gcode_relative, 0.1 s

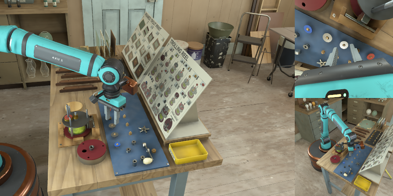R 562 -468 46, -1 0 -100, -31 95 0, 38. Camera 113 -1252 742, 53 65 -54, 80 -60 6

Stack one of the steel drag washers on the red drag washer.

G91 G1 X0.0 Y-0.1 Z-6.9
